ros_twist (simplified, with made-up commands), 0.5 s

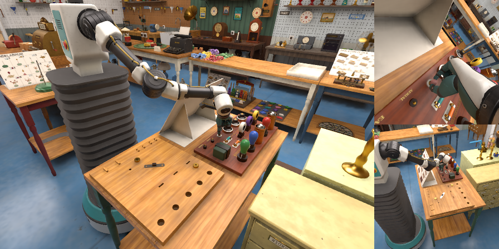R 411 -568 35, -4 -4 -100, 87 49 -5, 7, tips 17 30 124, 16 60 125, 7 45 69, -10 42 62, -21 40 56. Base. Camera -309 -1099 597, 57 64 -51, 75 -66 1

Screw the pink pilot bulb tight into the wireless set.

twist: {linear: {x: 0.001, y: 0.000, z: -0.001}, angular: {x: 0.00, y: 0.00, z: 0.00}}
gripper: {position: 0.005}
thumb: {thumb_x: -0.030, thumb_y: 0.005, thumb_z: 0.001}
index: {index_x: 0.027, index_y: -0.007, index_z: 0.001}
middle: {middle_x: 0.000, middle_y: 0.000, middle_z: 0.000}
ring: {ring_x: 0.000, ring_y: 0.000, ring_z: 0.000}
little: {little_x: 0.000, little_y: 0.000, little_z: 0.000}
cmd_vel: {linear: {x: 0.000, y: 0.000}, angular: {z: 0.000}}
